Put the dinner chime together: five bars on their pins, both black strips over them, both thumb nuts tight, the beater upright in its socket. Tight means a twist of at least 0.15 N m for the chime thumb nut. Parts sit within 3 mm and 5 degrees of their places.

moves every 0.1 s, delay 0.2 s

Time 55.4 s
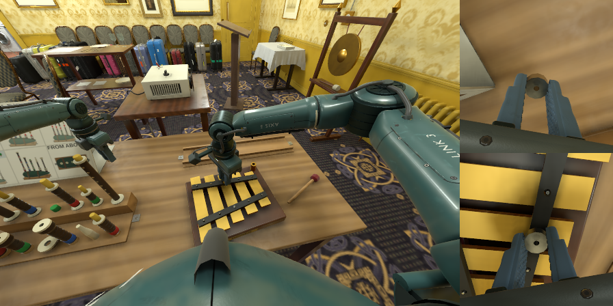C543 R494609328500600500447500585022e565537315 L379613355501600500592500461022e384538282

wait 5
R500498499
hold
hold
R500498499500500500510
R500498499500500500509
hold
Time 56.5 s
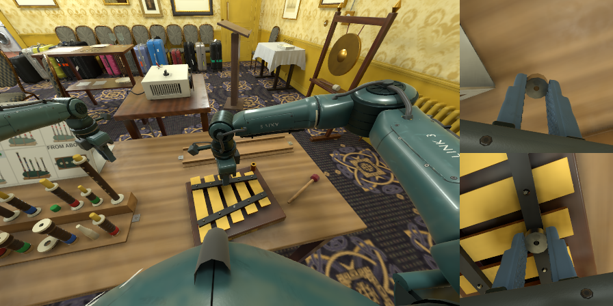C543 R494609328500600500476500597022e565536315 L379613355501600500592500461022e384538282

hold
R500501500500488500500
R500500500500465500500
R500500500500448500500
R500500500500442500500e500499500
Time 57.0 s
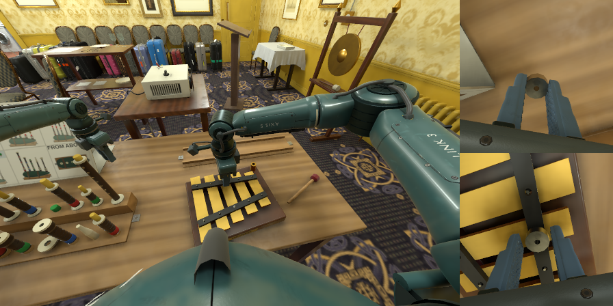C543 R494609328500600500471500596031e565536315 L379613355501600501592500461022e384538282

R500500500500441500500
R500500500501441500500
R500500500501441499500
R500500500500440499500
R500500500500441499500
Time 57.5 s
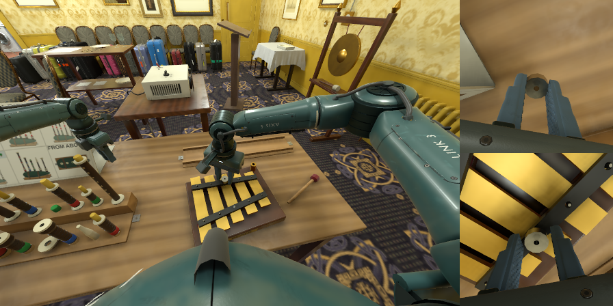C543 R494609328500600500404500528031e566537315 L379613355501600501592500461022e384538282

R500500500500441500500
R500500500500441500500
R500500500500441500500
R500500500500441499500
R500500500500441499500
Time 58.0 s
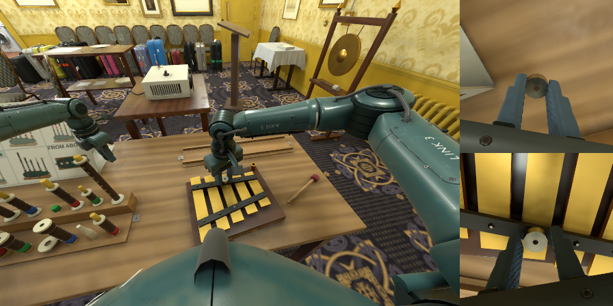C543 R494609328500600500422500438031e566538315 L379613355501600501592500461022e384538282

R500500500500441500500
R500500500500440500500
R500499500500440500500
R500499500500441499500
R500500500500441499500
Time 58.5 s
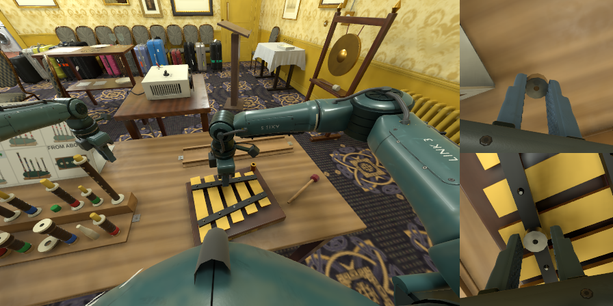C543 R494609328500600500526500403031e566540315 L379613355501600501592500461022e384538282

R500500500500441500500e499497500
R500500500500441500500
R500500500500441500500
R500500500500441499500
R500500500500441499500
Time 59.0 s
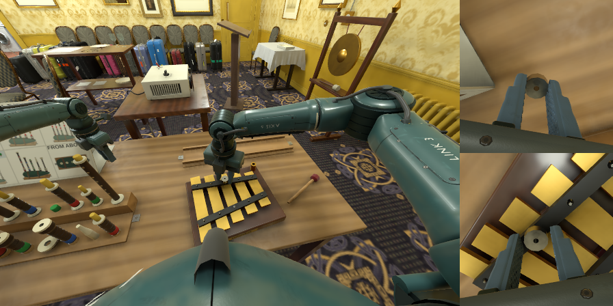C543 R494608328500600500597500475031e566539315 L379612355501600501592500461022e384538282

R500500500500441499500
R500500500500441500500
R500500500500453500469
R500500500500475500500
hold
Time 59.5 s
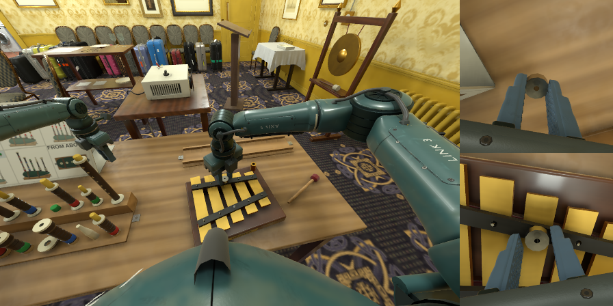C543 R494608328500600500570500572031e566540315 L379612355501600501592500461022e384538282

hold
hold
hold
R500500499500513500500
R500500499500536500500
R500500499500553500500
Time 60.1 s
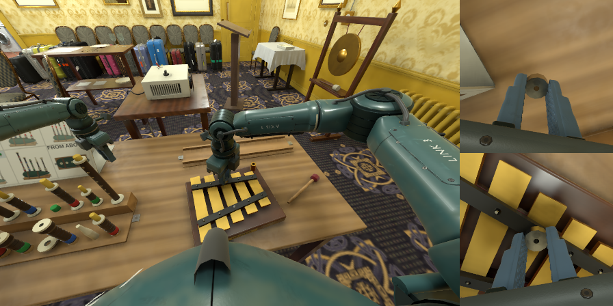C543 R494608328500600500552500585022e566540315 L379612355501600501592500461022e384538282

R499500499500558501500e499496500
R499500499500559501500
R500500499500559501500
R500500499500559501500
R500500499500560501500
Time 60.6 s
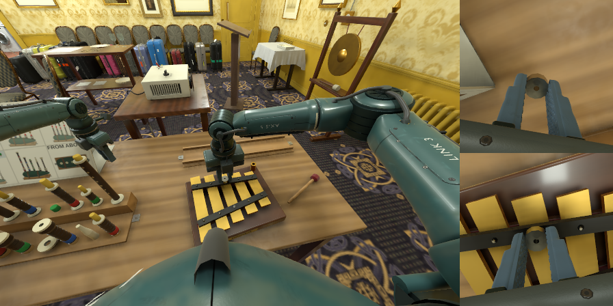C543 R494608328500600500596500528022e566539315 L379612355501600501592500461022e384538282

R500500499500560501500
R500500499500559501500e500498500
R500500499500559501500
R500500499500559501500
R500500499500559501500 L500500500
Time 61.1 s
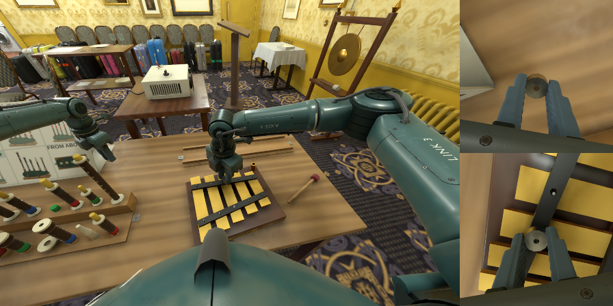C543 R494608328501600500564500423022e566539315 L379613355501600500592500461022e384538282

R500499499500560501500e500498500
R500499499500560501500
R500499499500559501500
R500499499500559501500e499497500
R500499499500559500500
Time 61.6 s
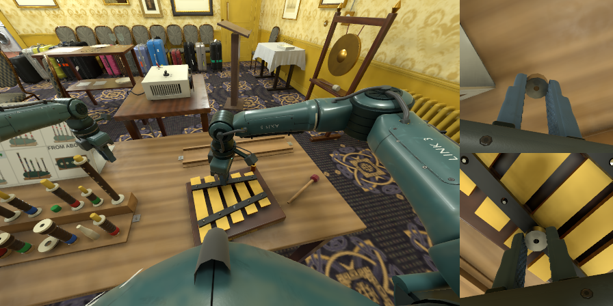C543 R494609328500600500474500403022e566539315 L379613355501600500592500461022e384538282

R500499499500559500500
R500499499500559501500
R500499499500560501500
R500499499500559501500e498496500
R500499499500559501500
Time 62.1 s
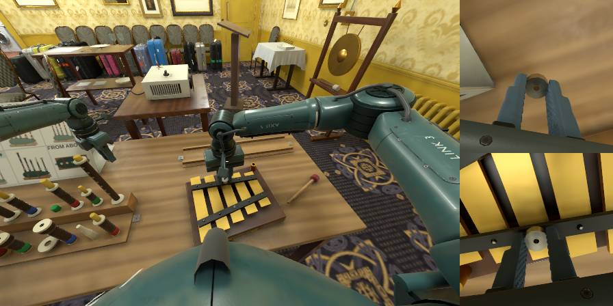C543 R494609328500600500401500485022e566538315 L379613355501600500592500461022e384538282

R500499499500559501500
R500499499500559501500
R500499499500559501500
R499499499500547501500e499497500
R499499499500525501500
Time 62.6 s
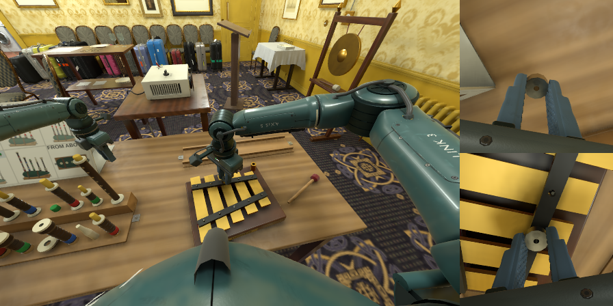C543 R494608328500600500430500572022e565536315 L379612355501600500592500461022e384538282

hold
hold
hold
R500499499500499501510
R500499499500499501509
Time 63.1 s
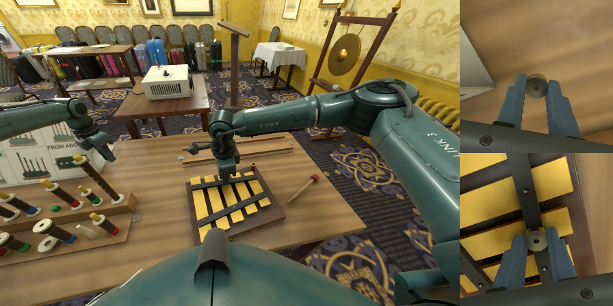C543 R494609328501600500477500597022e565536315 L379613355501600501592500461022e384538282

R500500500500500500500
hold
R500500500500487500500
R500500500500465500500
R500500500500448500500
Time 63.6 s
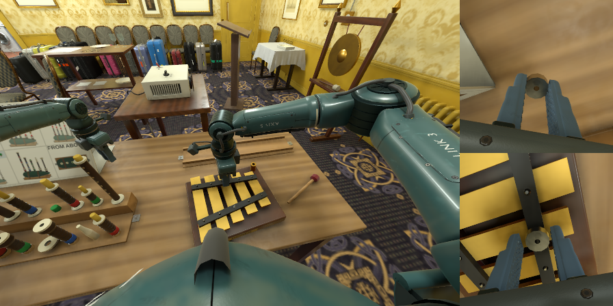C543 R494609328500600500477500597031e565536315 L379613355501600501592500461022e384538282

R500500500500441500500
R500500500500441500500
R500500500501441499500
R500500501501441499500
R500500500500441500500
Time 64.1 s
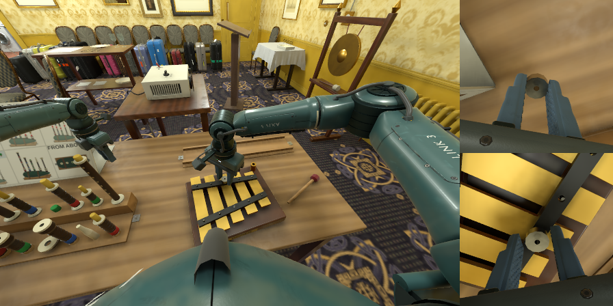C543 R494609328500600500412500547031e566537315 L379613355501600501592500461022e384538282

R500500500500441500500
R500500500500441500500e500500500
R500500500500440499500
R500500500500441499500
R500500500500441500500
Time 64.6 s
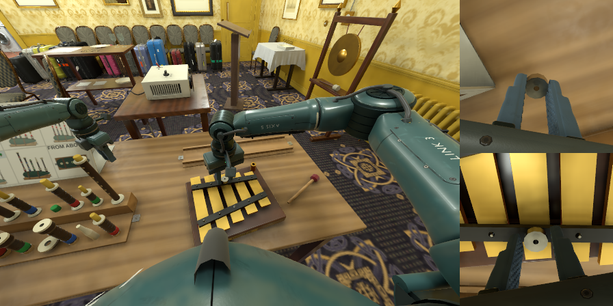C543 R494609328500600500415500447031e566538315 L379613355501600501592500461022e384538282

R500500500500441500500
R500500500500440500500
R500500500500440499500
R500500500500441499500
R500500500500441500500
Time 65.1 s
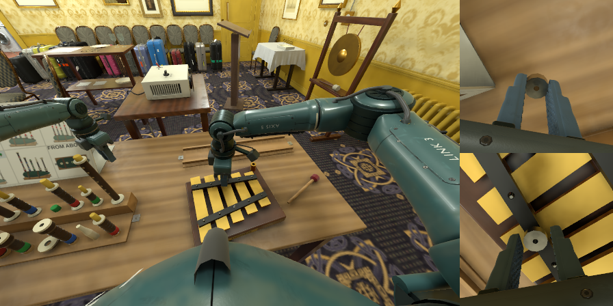C543 R494609328500600500505500400031e566539315 L379613355501600501592500461022e384538282

R500500500500441500500
R500501500500441500500e499497500
R500501500500441499500
R500500500500441499500
R500499500500441500500
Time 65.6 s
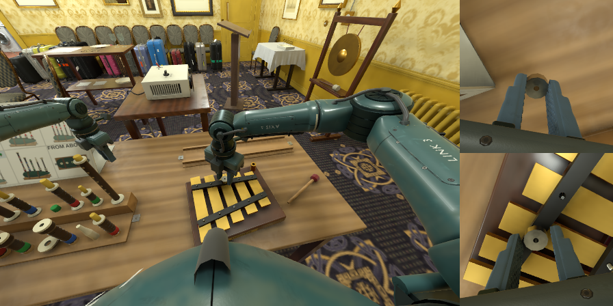C543 R494609328500600500589500455031e566539315 L379613355501600501592500461022e384538282

R500500500500441500500
R500500500500440500500
R500500500500440499500
R500500500500454499469
R500500500500476500500
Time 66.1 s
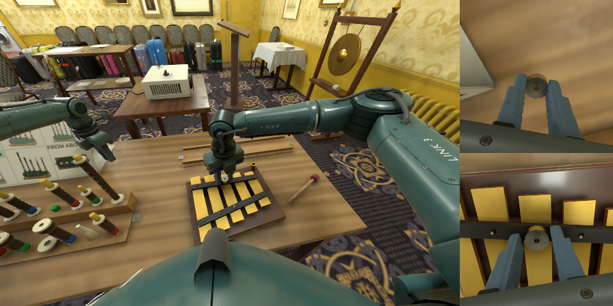C543 R494608328500600500583500556031e566540315 L379612355501600501592500461022e384538282

hold
hold
R500500499500513500500
R500500499500535500500
R499500499500553500500
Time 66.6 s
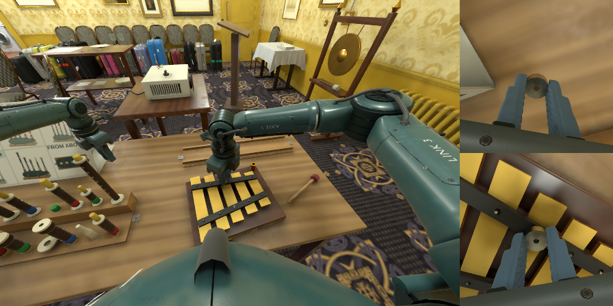C543 R494608328500600500552500585022e566540315 L379612355501600501592500461022e384538282

R499500499500559500500e499496500
R499500499500560501500
R500500499500560501500
R500500499500559501500
R500500499500559501500
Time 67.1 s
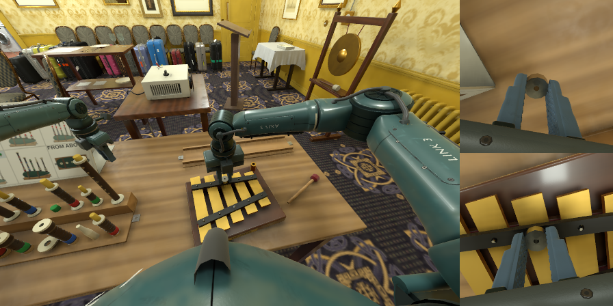C543 R494609328501600500598499518022e566539315 L379613355501600501592500461022e384538282

R500500499500560501500
R500500499500560501500e499496500
R500500499500560501500
R500500499500560501500
R500500499500559501500
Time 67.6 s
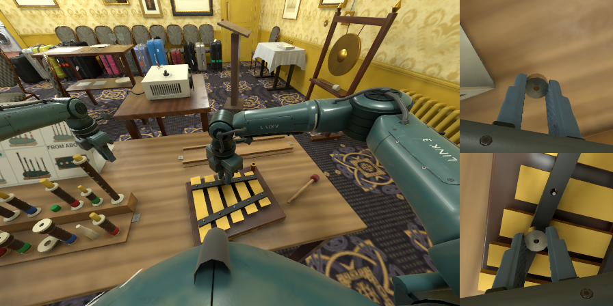C543 R494609328501600500572500430022e566539315 L379613355501600500592500461022e384538282

R500500499500559501500
R500500499500560501500
R500500499500560501500
R500500499500560500500e499496500
R500500499500559500500
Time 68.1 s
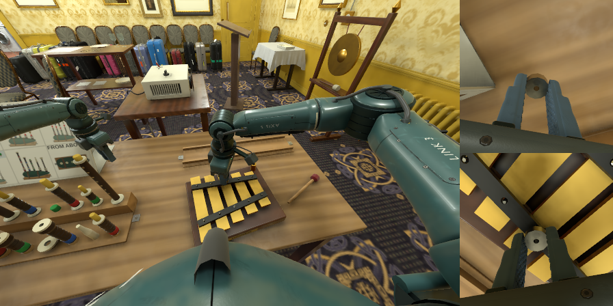C543 R494609328500600500475500403022e566539315 L379612355501600500592500461022e384538282

R500500499500559501500
R500500499500560501500
R500500499500560501500
R500500499499559501500e498495500
R500500499499559501500
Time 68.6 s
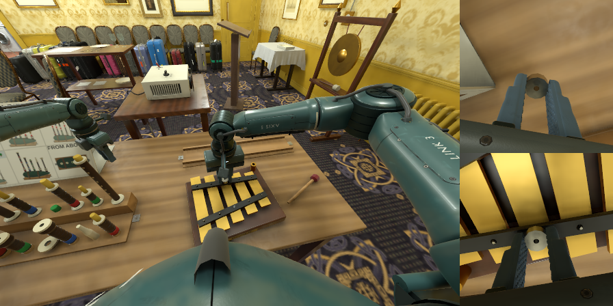C543 R494609329500600501403500475022e566538315 L379613355501600501592500461022e384538282

R500500499500559501500
R500500499500559501500
R499500499500559501500
R499500499500547501500
R499500499500525501500
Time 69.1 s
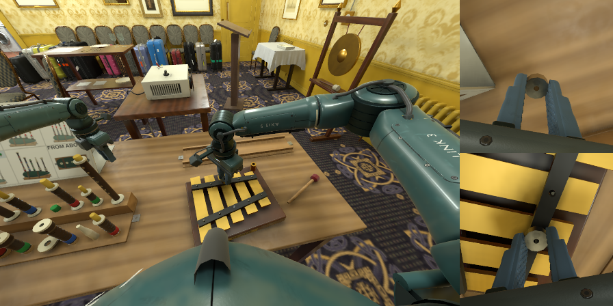C543 R494609328500600500438500579022e565536315 L379613355501600500592500461022e384538282

hold
hold
hold
R499500499500499500510 L504489493500494500500
R499500499500499500509 L508478485500488500500
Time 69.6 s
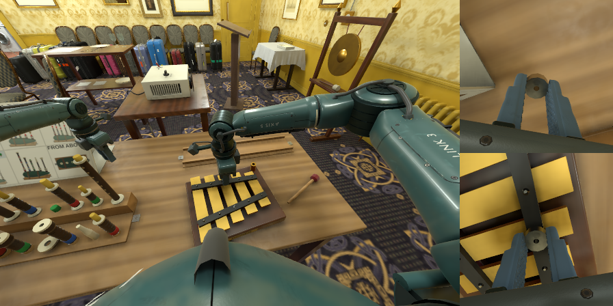C543 R494609328500600500477500597022e565536315 L379613355501600501592500461022e384538282

L511466477500483500500
R501499500500496501500 L514460473499480500500
R501499500500476500500 L516456471499478500500e485476471
R500500500500455500500 L516455469499477500500
R499500500500443500500 L516455468499477500500
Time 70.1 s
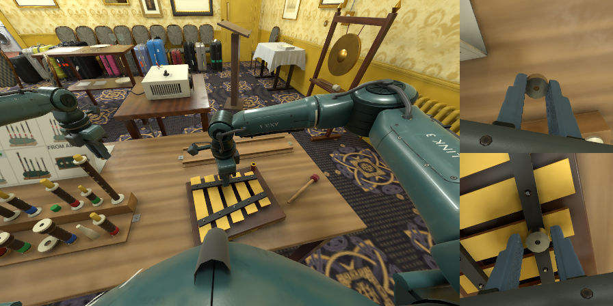C543 R494609328500600500475500597031e565536315 L383600347500600501599500483022e377531273

R500500501500441500500 L516456468499477499500
R500500501501440500500 L516457468499476499500
R500500500501440500500 L517458467499475500500
R500500499500440499500 L518460466499474500500e494491478
R500500500500440499500 L518463466499474500500e495491478
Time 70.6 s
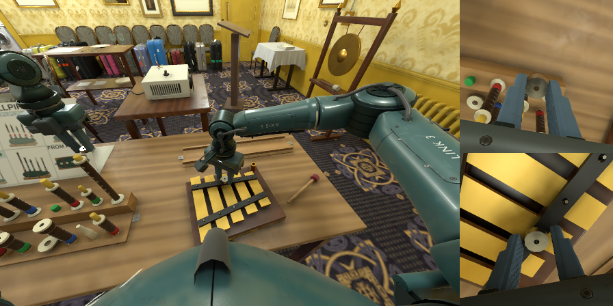C543 R494609328500600500407500537031e566538315 L392577331500600501597500524022e371523258

R500500500500439500500 L518465466499474499500
R500500500500440500500 L518467466499474499500
R500500500500440499500 L518468466499474500500
R500500500500440499500 L517470466499475500500
R500500500500440500500e499497500 L517473467499475499500
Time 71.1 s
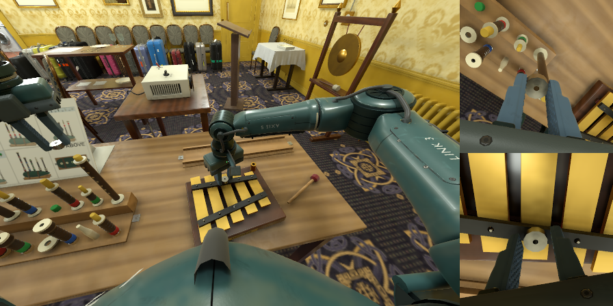C543 R494609328500600500423500436031e566539315 L401558314500600501576500565022e369520247

R500500500500440500500 L516479469500476499500
R500500500500440500500 L512495477500483500500
R500500500500440500500 L507510487499491500500
R500500500500440500500 L503512496
R500500500500440500500
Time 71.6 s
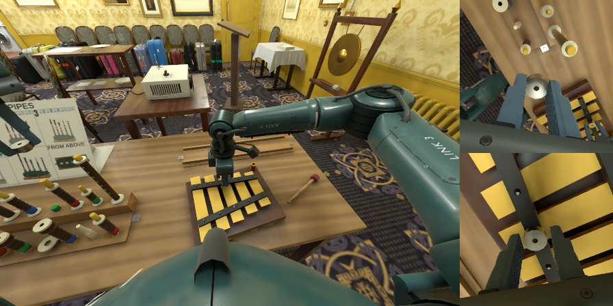C543 R494609328500600500520500402031e566538316 L409547298500600501544499590022e367519241

R500500500500440499500 L500501500500500500500
R500500501500440499500
R500500500500440500500
R500500500500444500469
R500500500500464500500
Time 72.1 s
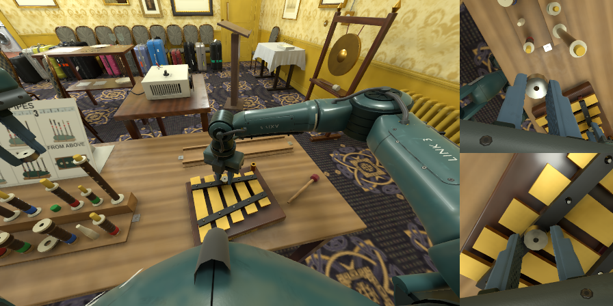C543 R494609328500600500595500470031e566540315 L410551297500600500541500591022e367521241

R500500500500486500500
hold
R500500500500504500500
R500500500500524500500
R500500500500545500500e499497500
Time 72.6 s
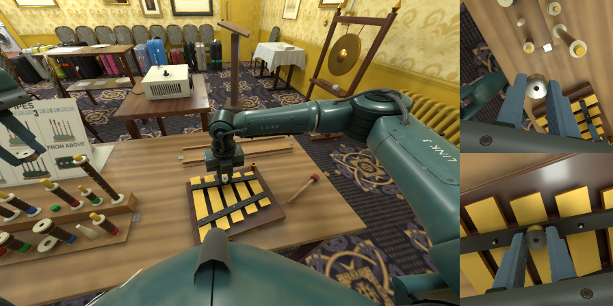C543 R494609328500600500597500523022e566540315 L410551297500600500541500591022e367521241

R500500500500557500500
R500500500500559501500
R500500500500559501500
R500500500500559501500
R500500500500559500500e499497500
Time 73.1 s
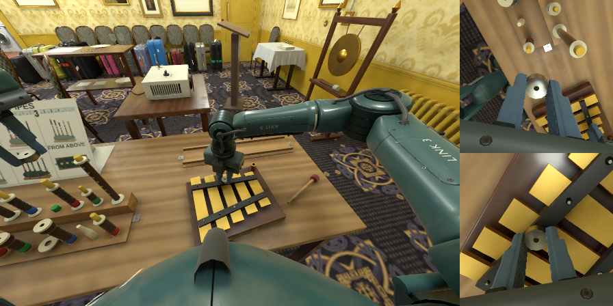C543 R494609328500600500587500452022e566540315 L410551297500600500541500591022e367521241

R500500500500560500500
R501500499500560500500
R501500499500559501500
R501500499500559501500e499496500
R501500499500559500500
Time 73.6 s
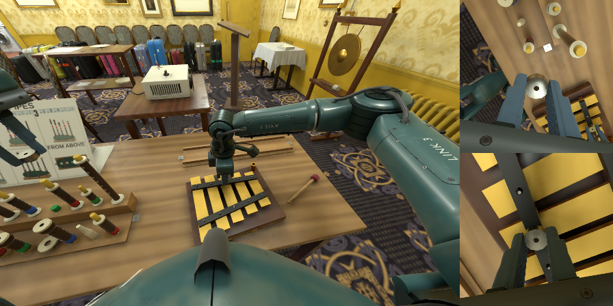C543 R494609328500600500500500400022e566539315 L410551297500600500541500591022e367521241

R501500499500559500500
R500500498500560500500
R500500498500560500500
R500500498499559500500
R500500498499559501500
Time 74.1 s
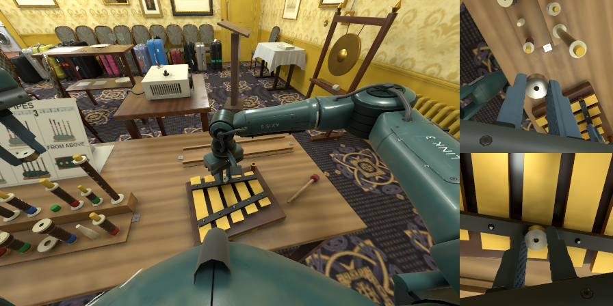C543 R494609329500600501413500451022e566538315 L410550297500600500541500591022e367521241

R500500498499560501500e499496500
R500500498500560501500
R499500498500557500500
R499500498499537500500
R499500499499516501500
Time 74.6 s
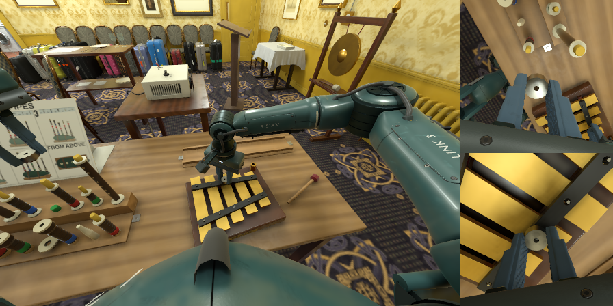C543 R494609329500600501414500551022e566537315 L410551297500600500541500591022e367521241

hold
R500500500500502500500
hold
R500500500500502500510 L502501500
R500500500500501500508 L512507501
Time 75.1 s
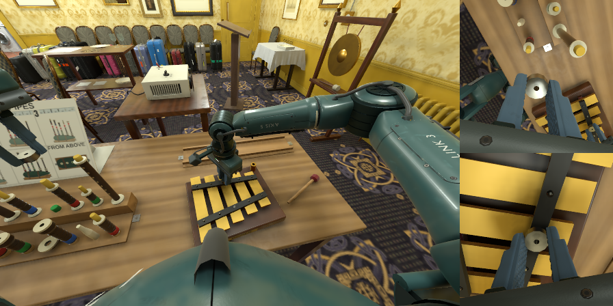C543 R494609328500600500434500575023e565537315 L410551297500600500541500591022e367521241

L525514503e505489509
L538521504
R501498500 L546525505
R501487500500501500500 L550528505
R503476500500502500529 L551529505e521479534
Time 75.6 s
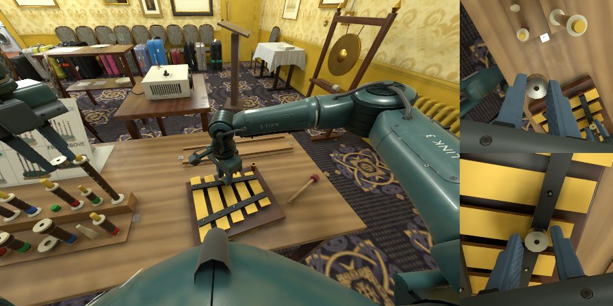C543 R494609328500600500435500576031e565537315 L419556298499600500541500591022e369517245

R513471501499506501500 L552529504
R525474502498510503500 L552529505
R540483503497517504500 L552529506
R550493504497521505500 L552529505
R555499505497523505500e556500477 L552528505e544492543
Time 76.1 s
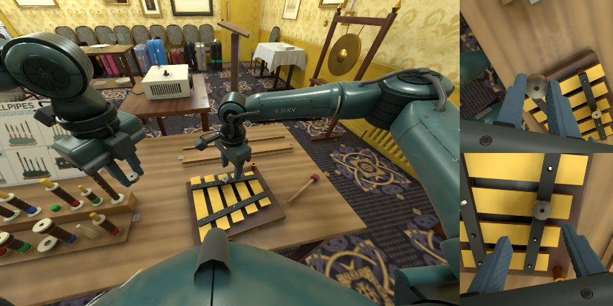C543 R501597329497600499443499582059e572532314 L448572301499600500541501591022e381507264

R556500505498524505500 L553528506e547494541
R555498505498524505500 L552529506e551500539
R555499505498523506500 L552529505e552506536
R554499505499523506500 L552528506e553510532
R555499505500523505500 L551528506e552513527
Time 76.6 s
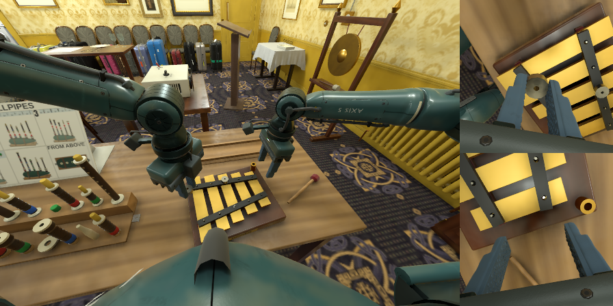C543 R529596331487599498482500598060e600532301 L474588303499600500541501591022e404503286

R554499506500523505500 L546525505e547515521
R552499506501522505500 L538521504e539514515
R542499505501518504500 L528514504e527510510
R530499503501513503500 L517509502500499499500e516508506
R516500502500507502500 L507504501e507503502
